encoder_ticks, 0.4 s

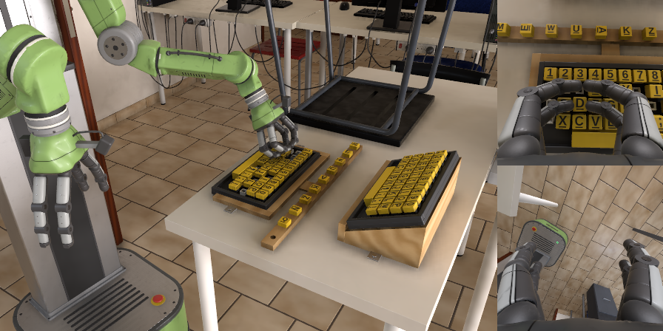R joints 1 0 27 91 109 162 163, 478 -198 210, 1 2 -100, 57 -82 -1, 126, tips 18 -74 147, 18 74 147, -18 74 147, -18 -74 147. L joints 37 -17 23 77 37 -63 70, 459 401 44, 56 8 -83, 14 -99 0, 0, tips 18 11 128, 18 -5 127, -18 -16 131, -18 16 131. Torso joints 807. Base. Camera 1111 -470 653, -58 64 -51, 75 66 -4
2054,2048,2357,3083,3284,3891,3898,126,18,-74,147,18,74,147,-18,74,147,-18,-74,147,2475,1852,2311,2920,2467,1336,2843,0,18,11,128,18,-5,127,-18,-16,131,-18,16,131,807,0,0,2048

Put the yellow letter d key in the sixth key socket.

2054,2048,2360,3081,3282,3893,3896,126,18,-74,147,18,74,147,-18,74,147,-18,-74,147,2477,1852,2309,2917,2468,1338,2838,26,18,22,131,18,-22,131,-18,-21,131,-18,22,131,807,0,0,2048
